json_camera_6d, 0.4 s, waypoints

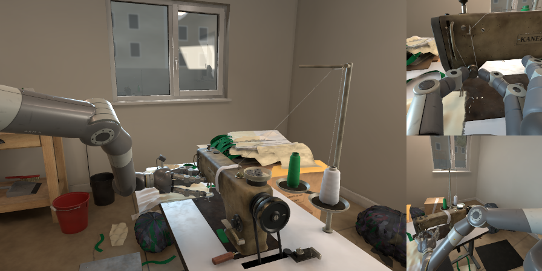R -31 167 1087, 96 -6 27, 28 33 -90, 15, tips 0 -22 175, 30 94 177, 0 16 177, -30 95 176. Camera 1302, 1 -97 -24
{"arm": {"position": [-0.031, 0.167, 1.087], "rotation": [0.040, -0.941, -0.336, 0.275, 0.334, -0.901], "gripper": 0.015, "thumb": [0.000, -0.022, 0.175], "index": [0.030, 0.094, 0.177], "middle": [0.000, 0.016, 0.177], "ring": [-0.030, 0.095, 0.176]}}

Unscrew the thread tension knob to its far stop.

{"arm": {"position": [-0.034, 0.167, 1.087], "rotation": [-0.153, -0.961, 0.229, 0.243, -0.261, -0.934], "gripper": 0.027, "thumb": [0.000, -0.026, 0.176], "index": [0.030, 0.118, 0.163], "middle": [0.000, 0.023, 0.178], "ring": [-0.030, 0.118, 0.163]}}
